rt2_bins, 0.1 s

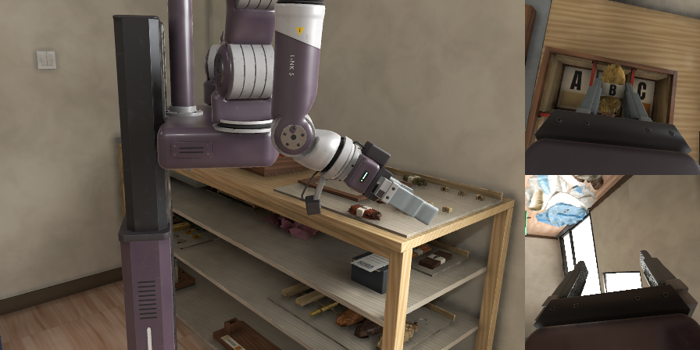R 295 -429 1056, 86 -12 -50, 13 99 -2, 94. L 336 768 942, 51 27 -82, 45 -89 -1, 39. Base. Camera -55 -1078 1277, 16 96 -25, 99 -16 1

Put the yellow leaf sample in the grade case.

0 128 128 128 128 128 128 0 128 128 128 128 128 128 176 128 128 128
